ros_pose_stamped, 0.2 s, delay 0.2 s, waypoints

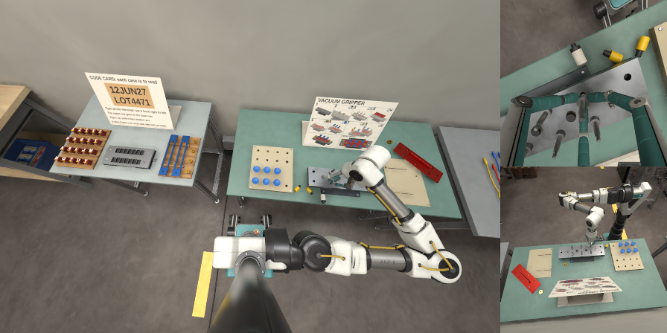R 346 -438 118, 0 1 -100, 86 51 1, 15, tips 0 -15 199, 11 6 199, -12 7 199. Base. Camera 100 -10 954, 36 1 -93, 1 -100 -1
pose: {position: {x: 0.3460, y: -0.4383, z: 0.1185}, orientation: {x: -0.495, y: -0.869, z: -0.004, w: 0.003}}
gripper: {position: 0.0149}
thumb: {thumb_x: 0.0000, thumb_y: -0.0146, thumb_z: 0.1987}
index: {index_x: 0.0112, index_y: 0.0064, index_z: 0.1986}
middle: {middle_x: -0.0122, middle_y: 0.0071, middle_z: 0.1988}
base: {forward: 0.0000, left: 0.0000, turn_left: 0.000}

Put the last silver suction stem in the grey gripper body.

pose: {position: {x: 0.3481, y: -0.4400, z: 0.1170}, orientation: {x: -0.495, y: -0.869, z: -0.002, w: 0.001}}
gripper: {position: 0.0008}
thumb: {thumb_x: 0.0000, thumb_y: -0.0060, thumb_z: 0.1961}
index: {index_x: -0.0006, index_y: 0.0000, index_z: 0.1941}
middle: {middle_x: -0.0003, middle_y: 0.0006, middle_z: 0.1944}
base: {forward: 0.0001, left: -0.0002, turn_left: 0.000}
